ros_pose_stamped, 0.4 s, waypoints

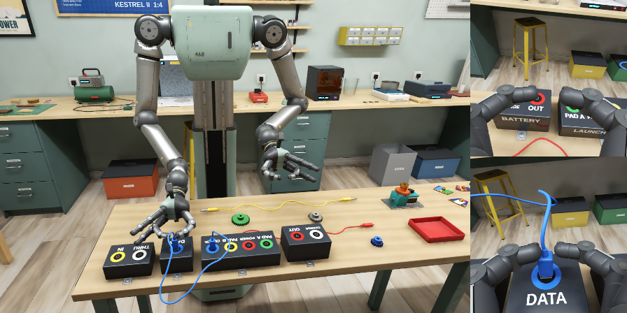R 666 -155 108, 98 0 -21, 0 -100 0, 12, tips 0 -16 129, 23 102 130, 0 13 131, -23 101 130. L 557 192 212, 98 1 -20, 2 -100 1, 20, tips 0 20 129, 23 -103 129, 0 -18 130, -23 -103 129. Base. Camera 1262 -48 631, -90 11 -43, 12 99 0
right_pose: {position: {x: 0.6656, y: -0.1549, z: 0.1075}, orientation: {x: 0.779, y: -0.001, z: 0.627, w: 0.001}}
right_gripper: {position: 0.0117}
right_thumb: {thumb_x: 0.0000, thumb_y: -0.0162, thumb_z: 0.1293}
right_index: {index_x: 0.0230, index_y: 0.1018, index_z: 0.1299}
right_middle: {middle_x: 0.0000, middle_y: 0.0132, middle_z: 0.1310}
right_ring: {ring_x: -0.0230, ring_y: 0.1011, ring_z: 0.1304}
left_pose: {position: {x: 0.5572, y: 0.1922, z: 0.2118}, orientation: {x: -0.773, y: -0.009, z: -0.634, w: 0.002}}
left_gripper: {position: 0.0199}
left_thumb: {thumb_x: 0.0000, thumb_y: 0.0197, thumb_z: 0.1291}
left_index: {index_x: 0.0230, index_y: -0.1028, index_z: 0.1290}
left_middle: {middle_x: 0.0000, middle_y: -0.0179, middle_z: 0.1303}
left_ring: {ring_x: -0.0230, ring_y: -0.1027, ring_z: 0.1291}
base: {forward: 0.0000, left: 0.0000, turn_left: 0.000}

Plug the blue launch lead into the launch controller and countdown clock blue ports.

right_pose: {position: {x: 0.6654, y: -0.1556, z: 0.1072}, orientation: {x: 0.779, y: -0.001, z: 0.626, w: 0.001}}
right_gripper: {position: 0.0004}
right_thumb: {thumb_x: 0.0000, thumb_y: -0.0111, thumb_z: 0.1294}
right_index: {index_x: 0.0230, index_y: 0.1029, index_z: 0.1292}
right_middle: {middle_x: 0.0000, middle_y: 0.0045, middle_z: 0.1301}
right_ring: {ring_x: -0.0230, ring_y: 0.1024, ring_z: 0.1292}
left_pose: {position: {x: 0.5571, y: 0.1921, z: 0.2119}, orientation: {x: -0.773, y: -0.009, z: -0.634, w: 0.002}}
left_gripper: {position: 0.0202}
left_thumb: {thumb_x: 0.0000, thumb_y: 0.0194, thumb_z: 0.1297}
left_index: {index_x: 0.0230, index_y: -0.1021, index_z: 0.1297}
left_middle: {middle_x: 0.0000, middle_y: -0.0174, middle_z: 0.1305}
left_ring: {ring_x: -0.0230, ring_y: -0.1023, ring_z: 0.1290}
base: {forward: 0.0000, left: 0.0001, turn_left: 0.000}
